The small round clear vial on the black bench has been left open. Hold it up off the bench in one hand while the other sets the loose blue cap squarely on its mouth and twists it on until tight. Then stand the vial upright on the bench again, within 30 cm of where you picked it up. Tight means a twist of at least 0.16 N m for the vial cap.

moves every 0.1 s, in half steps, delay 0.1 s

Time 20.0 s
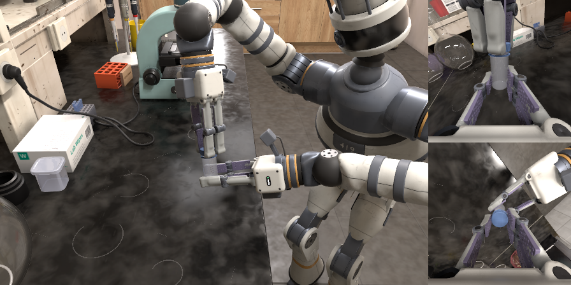C534 R492598389509594467555468423031e503550473 L494614383405524518525531592026e605585338

R500502500511606463500
R500502500510598467500
R502502500507584471500
R500502500507570475500
R500502498506558481500
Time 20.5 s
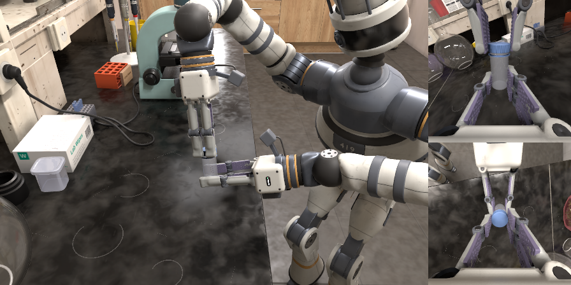C534 R492598389509594467466472410031e503550473 L494614383405524518525530592026e605585338

R500502498505548485500
R500502500504534489500
R500502500
hold
hold
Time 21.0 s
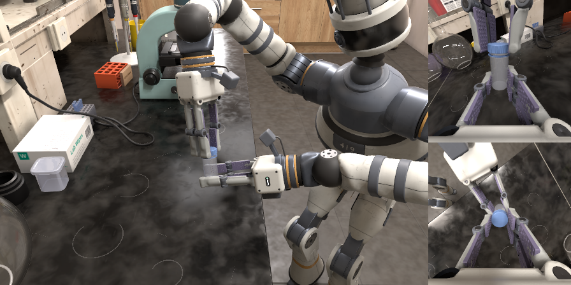C534 R493598389509594467434481427031e503550473 L494614383405525519527530592026e605585338

Re492508499 L500498500500496502515
hold
hold
hold
hold
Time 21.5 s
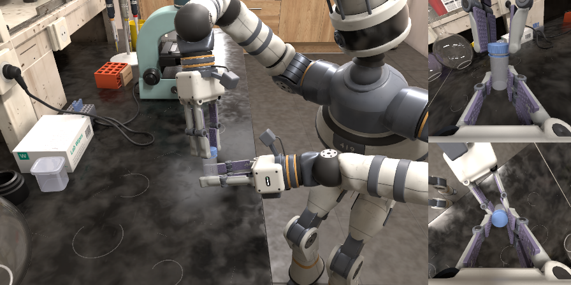C534 R493598389509594467434481427031e502551473 L494614383405524519526530592032e605585338

hold
hold
hold
R494500501 L509500498500500500533
R483502503 L523496496
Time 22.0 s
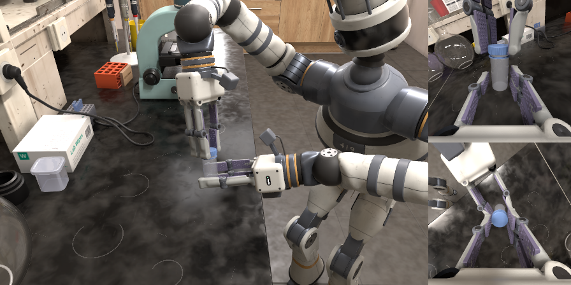C534 R493598389509594467434481428031e502551473 L494614383405524518525530592045e605585338

R468506510504500501500e482520497 L540488491
R452512518509500504500e473534493 L557484490
R436522525515500505500e476534485 L567478488
R427532533521500506500e486526477 L572470487
R421538540525500507500e491522470 L572462487
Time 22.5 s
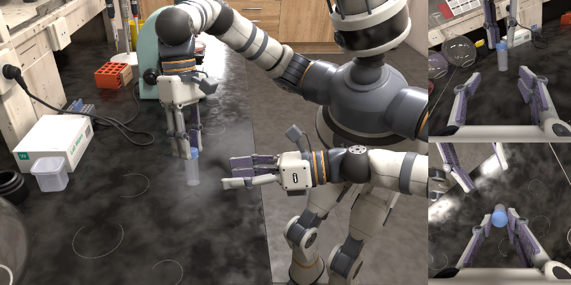C534 R479602394507597476434487426031e497558470 L509609380404524518525530592074e620581335

R419540542529500509500e496522465 L568460486
R421542540529500509500e495526458 L557462490
R428540536525500509500 L544470492
R444538528519500508500 L527482495
R462534519513500506500 L513490498
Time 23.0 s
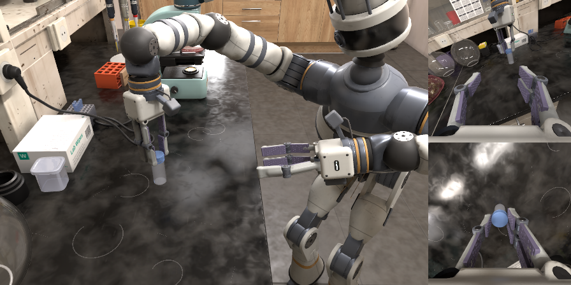C534 R462611403502600496434499425031e495564463 L522601378404524518525530592074e635576336

R478528510
R489518504
R495510503
hold
R500500500
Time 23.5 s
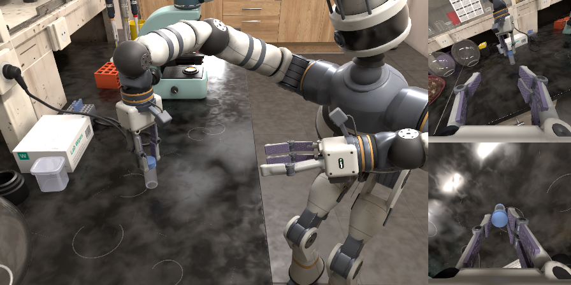C534 R458617405500600500434500425031e494566461 L523601378405524518525530592074e637575337

hold
hold
R500500500500500500514
hold
hold
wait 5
